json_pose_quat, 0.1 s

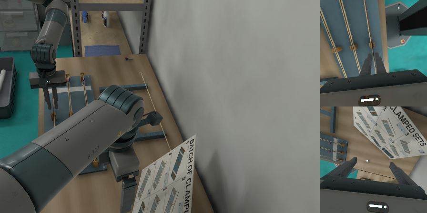R 396 -494 303, 0 0 -100, 0 -100 0, 128. L 310 82 51, 0 0 -100, -99 14 0, 15. Base. Camera 271 -829 917, 38 62 -69, 90 -41 14
{"right": {"position": [0.396, -0.494, 0.303], "rotation": [0.001, -1.000, 0.000, 0.001], "gripper": 0.128}, "left": {"position": [0.310, 0.082, 0.051], "rotation": [0.002, 0.656, -0.755, 0.002], "gripper": 0.015}, "base": [0.000, 0.000, 0.000]}

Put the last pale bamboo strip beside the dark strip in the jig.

{"left": {"position": [0.310, 0.083, 0.052], "rotation": [0.002, 0.656, -0.755, 0.000]}}
